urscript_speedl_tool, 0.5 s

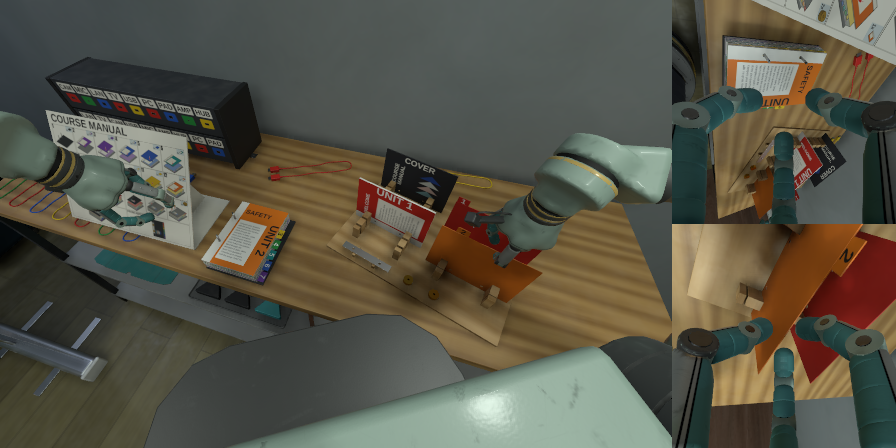R 327 456 295, 12 98 18, 56 -22 80, 22, tips 0 -19 146, 17 10 147, -16 9 147. L -365 418 375, 26 89 37, -46 -23 86, 40, tips 0 28 147, 24 -14 146, -24 -14 146. Base. Head -13 52. Camera 652, 0 79 61, 100 0 0

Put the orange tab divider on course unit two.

speedl(in_tool([-0.002, 0.027, 0.038, 0.51, -0.01, 0.00]), a=5) # right
rq_move(215) # right
set_thumb([0.000, 0.000, 0.000]) # right
set_index([0.000, 0.000, 0.000]) # right
set_middle([0.000, 0.000, 0.000]) # right
speedl(in_tool([0.000, 0.000, 0.000, 0.00, 0.00, 0.00]), a=5) # left
rq_move(182) # left
set_thumb([0.000, 0.000, 0.000]) # left
set_index([0.000, 0.000, 0.000]) # left
set_middle([0.000, 0.000, 0.000]) # left
set_base([0.000, 0.000, 0.000])
set_head([0.00, 0.00])
